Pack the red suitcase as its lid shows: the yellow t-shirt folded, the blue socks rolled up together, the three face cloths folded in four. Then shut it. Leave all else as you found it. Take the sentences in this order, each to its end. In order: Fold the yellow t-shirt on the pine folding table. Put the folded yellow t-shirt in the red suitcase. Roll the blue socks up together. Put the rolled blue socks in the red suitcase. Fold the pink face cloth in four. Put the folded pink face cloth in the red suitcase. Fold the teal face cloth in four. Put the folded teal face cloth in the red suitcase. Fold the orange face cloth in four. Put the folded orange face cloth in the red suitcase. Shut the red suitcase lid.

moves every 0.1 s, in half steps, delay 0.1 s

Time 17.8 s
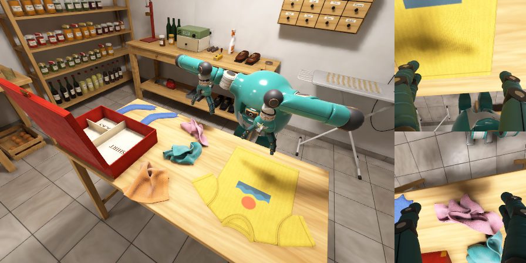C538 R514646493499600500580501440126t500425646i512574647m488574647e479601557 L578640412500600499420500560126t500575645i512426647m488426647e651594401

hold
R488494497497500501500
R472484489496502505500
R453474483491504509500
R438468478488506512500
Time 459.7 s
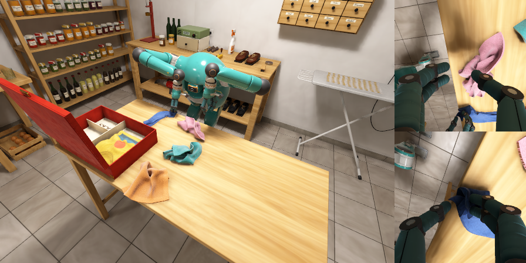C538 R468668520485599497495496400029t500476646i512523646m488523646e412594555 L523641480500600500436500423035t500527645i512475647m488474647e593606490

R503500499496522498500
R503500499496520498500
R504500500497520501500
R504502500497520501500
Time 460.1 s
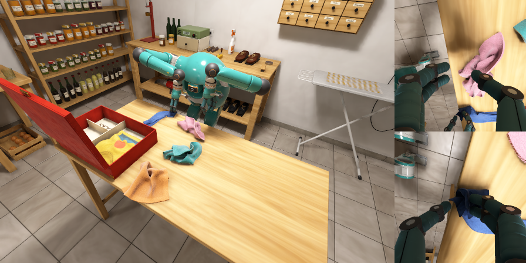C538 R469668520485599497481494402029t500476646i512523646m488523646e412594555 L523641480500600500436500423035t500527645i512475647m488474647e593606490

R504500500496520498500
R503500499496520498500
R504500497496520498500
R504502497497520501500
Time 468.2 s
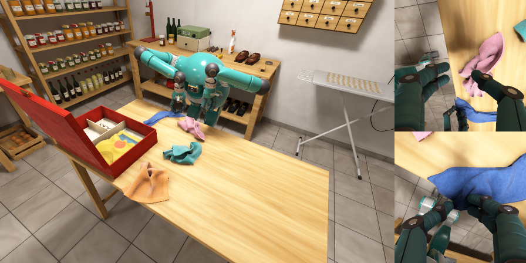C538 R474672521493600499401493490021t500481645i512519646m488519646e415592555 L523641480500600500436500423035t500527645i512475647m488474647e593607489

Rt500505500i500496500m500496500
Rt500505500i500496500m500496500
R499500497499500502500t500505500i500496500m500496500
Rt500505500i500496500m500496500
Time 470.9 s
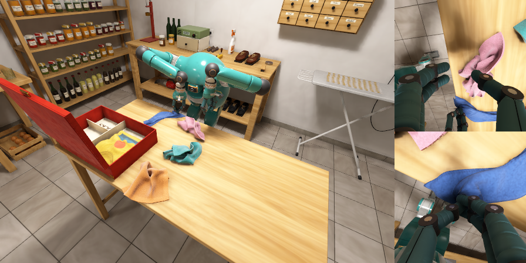C538 R475670519488599499401488492000t500501644i512502646m488502646e418591553 L523641480500600500436500423035t500527645i512475647m488474647e593607489

R508496493499504506500
R510498493499504506500
R510500493501504507500
R510500493500506509500
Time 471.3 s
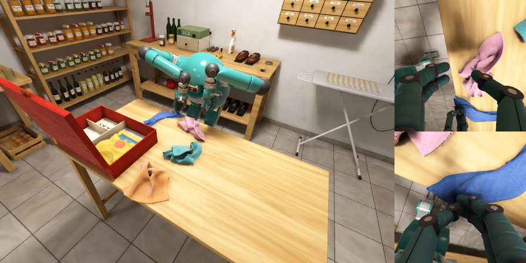C538 R476670517483599499402483495000t500501644i512502646m488502646e423589551 L523641480500600500436500423035t500527645i512475647m488474647e593607489

R510498493498506508500
R510498493499504506500
R509500495499504506500t500494501i500502501m500502500
R507502494500504509500
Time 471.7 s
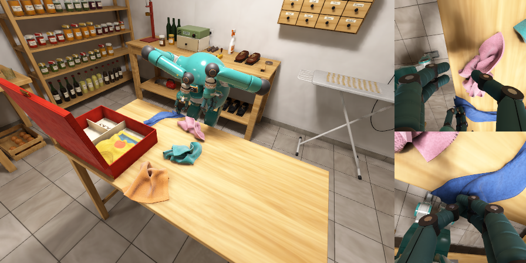C538 R478669516477597500403477499000t500501644i512502646m488502646e428589549 L523641480500600500436500423035t500527645i512475647m488474647e593607489

R507504494500504509500t500495501i500503501m500502500
R509506495499504506500
R509506495499504506500t500498500i500502500
R506506496499504506500
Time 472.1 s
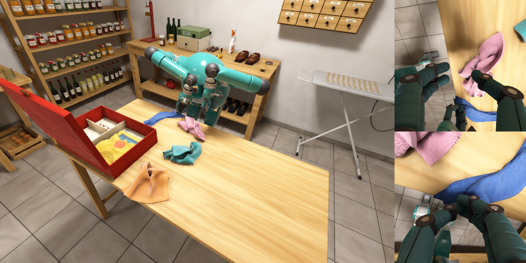C538 R480670514471596500404471502000t500497644i512503646m488503646e435589547 L523641480500600500436500423035t500527645i512475647m488474647e593607489

R505504498500502504500
Rt500499500i500501501m500501500
hold
hold
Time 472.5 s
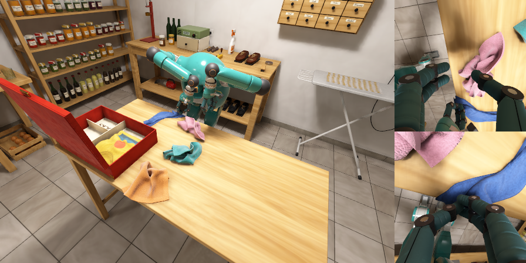C538 R481671514469595501405469503000t500497644i512502646m488503646e437589546 L523641480500600500436500423035t500527645i512475647m488474647e593607489

R502498501499498502500t500497501i500504501m500503501
R502496501501496503500t500487502i500513502m500512502e510488502
R502494501500496504500t500477501i500519501m500518501e513488501
R504492502500496504500t500476501i500523501m500523501
R504492502499494506500m500517500
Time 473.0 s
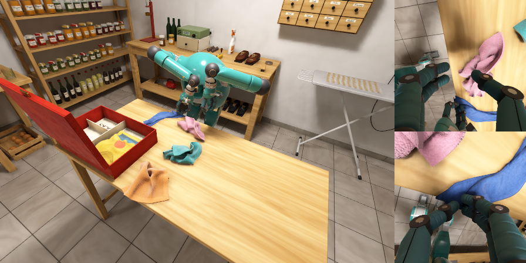C538 R481670514467595500405467501010t500486645i512513647m488512647e438588547 L523641480500600500436500423035t500527645i512475647m488474647e593606490

R504492502499494506500t500493500i500509500m500509500
R505494503499494506500
R505494503500494504500
R505494503502494505500t500501500
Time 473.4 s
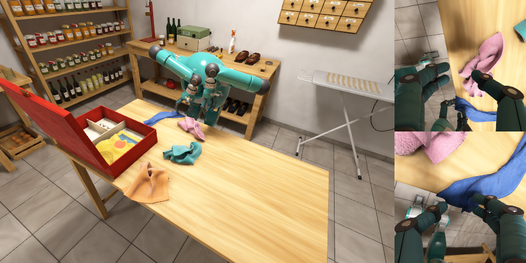C538 R482668515463593498407463497040t500470645i512528647m488528647e441587546 L523641480500600500436500423035t500527645i512475647m488474647e593606490

R505496503501494507500i500499499m500500499
R505496503499496506500m500499499
R505496503499496506500i500499500
R505498503499496506500
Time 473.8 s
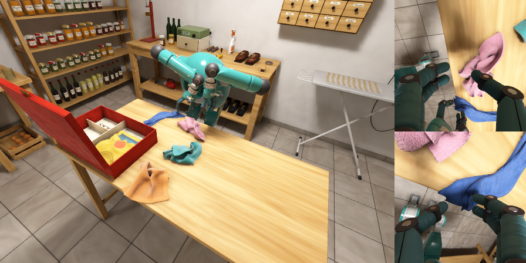C538 R483667515459591497409459493039t500471645i512527646m488527647e444586546 L523641480500600500436500423035t500527645i512475647m488474647e593606490

R507498503499496506500
R507498503498496508500
R507498503498496508500
R507498503499496506500
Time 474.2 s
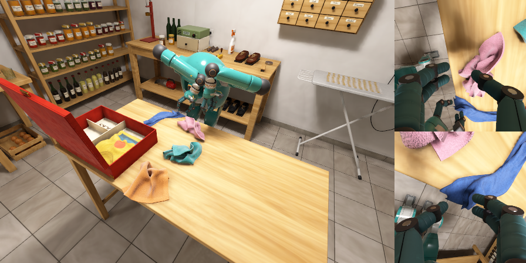C538 R484667516455589495411455491039t500471645i512527647m488527646e448585546 L523641480500600500436500423035t500527645i512475647m488474647e593606490

R509498504499496506500
R509498504499496506500
R509498504498496508500
R509500504498496508500
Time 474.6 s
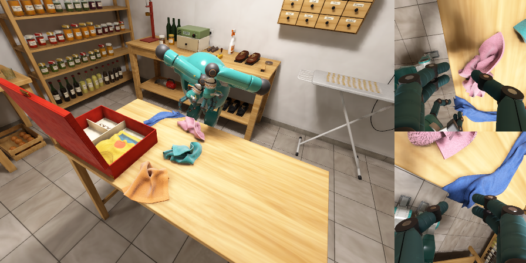C538 R486666516451587493414450488038t500471645i512527647m488527646e451585546 L523641480500600500436500423035t500527645i512475647m488474647e593606490

R511500505499496506500
R511500505499496506500
R511500505499496506500
R507500503499498506500
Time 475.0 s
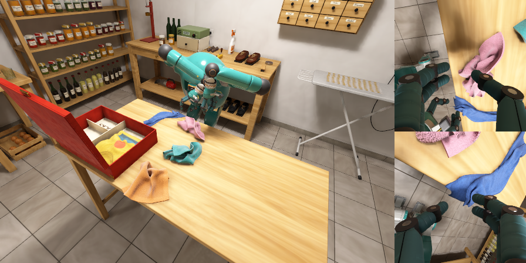C538 R488666518446583490418445486038t500471645i512527647m488527646e457585546 L523641480500600500436500423035t500527645i512475647m488474647e593606490

R505500503500498504500
hold
hold
hold
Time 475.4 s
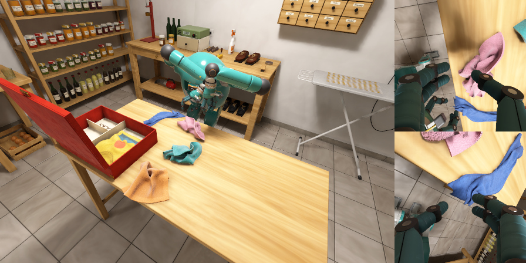C538 R489666518444582490419443485038t500471645i512527647m488527646e459585546 L523641480500600500436500423035t500527645i512475647m488474647e593606490

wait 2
R499500502499500502500t500495500i500505500m500505500
R498502504499498502500
R496506503498496504500
R495508502499494506500t500499500
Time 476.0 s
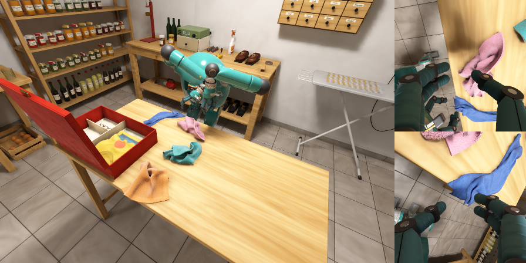C538 R489666518443581489420442485046t500467645i512531647m488531646e459585546 L523641480500600500436500423035t500527645i512475647m488474647e593606490

R496508505499494506500
R496508505499494506500
R494508504497494507500
R492508503497494507500
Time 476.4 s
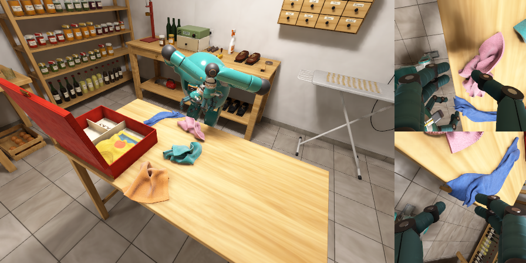C538 R487668519439578484424437481048t500467645i512532647m488532646e461585546 L523641480500600500436500423035t500527645i512475647m488474647e593606490

R494508504499494506500
R494508504499494506500
R492508503497494505500
R492508503497494505500
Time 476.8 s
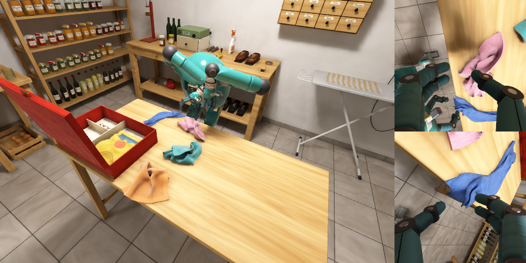C538 R486670520437575481428434479048t500467645i512532647m488532646e462585546 L523641480500600500436500423035t500527645i512475647m488474647e593606490

R492508503498496508500
R493510501498494508500
R493510501499494506500
R492508503497494505500
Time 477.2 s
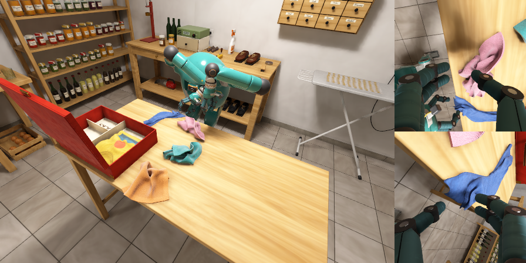C538 R484672520434572477432430477048t500467645i512532647m488532646e463586546 L523641480500600500436500423035t500527645i512475647m488474647e593606490

R492508503497494505500
R493508501497494505500
R493508501498496504500
R494508499498496504500
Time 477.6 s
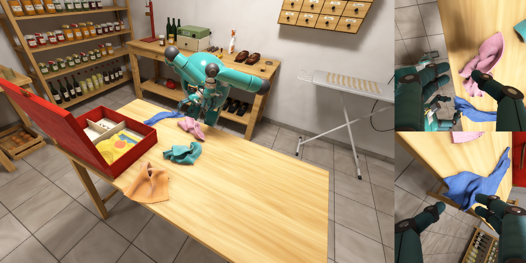C538 R483673520432569473436427475048t500467645i512532647m488532646e464586545 L523641480500600500436500423035t500527645i512475647m488474647e593606490

R492508498500494504500
R490508498500494504500
R490506498498496504500e504498502
R491504496498496504500e503494504
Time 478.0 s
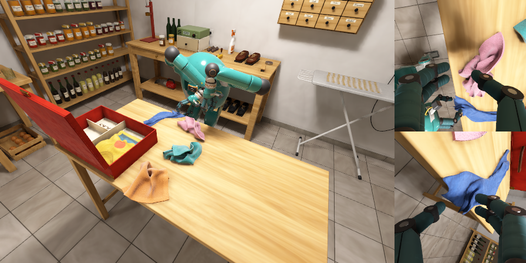C538 R481675520431567471439425473048t500467645i512532647m488532646e465587545 L523641480500600500436500423035t500527645i512475647m488474647e593606490

R489502495
R489500495
R489500495
R492500494
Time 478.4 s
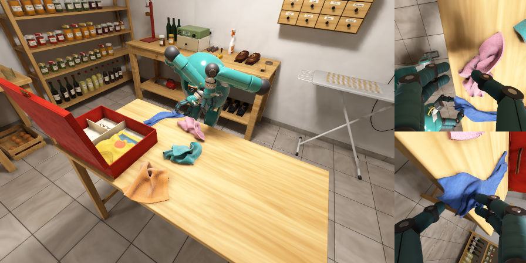C538 R479675519431566469440424473048t500467645i512532647m488532646e465586546 L523641480500600500436500423035t500527645i512475647m488474647e593606489

R492500494
R492498494
R492496494502500496500
R494492495503500495500
